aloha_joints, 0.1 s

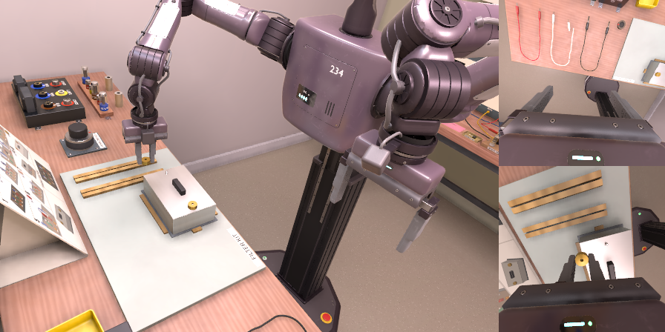R joints 114 54 -129 107 -68 8 -115, 458 -291 147, 0 0 -100, -96 28 0, 24. L joints -12 141 24 102 -82 49 122, 432 340 429, 0 0 -100, 0 -100 0, 110. Torso joints 788. Base. Camera 870 486 789, -59 -55 -59, -74 65 14
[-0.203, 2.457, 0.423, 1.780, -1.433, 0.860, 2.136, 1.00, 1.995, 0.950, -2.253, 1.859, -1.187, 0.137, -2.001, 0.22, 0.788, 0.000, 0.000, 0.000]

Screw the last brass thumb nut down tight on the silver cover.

[-0.202, 2.457, 0.424, 1.780, -1.433, 0.859, 2.136, 1.00, 2.040, 1.014, -2.287, 1.975, -1.192, 0.101, -2.304, 0.00, 0.788, 0.000, 0.000, 0.000]
